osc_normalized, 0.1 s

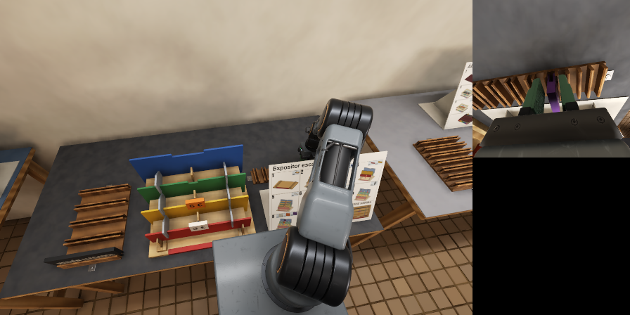R 510 -257 50, 0 1 -100, 0 -100 -1, 28. Base. Camera 12 154 848, 57 -10 -81, -17 -99 0

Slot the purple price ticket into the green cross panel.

[-0.002, 0.001, -0.005, 0.000, 0.000, 0.000, 0.41, 0.000, 0.000, 0.000]
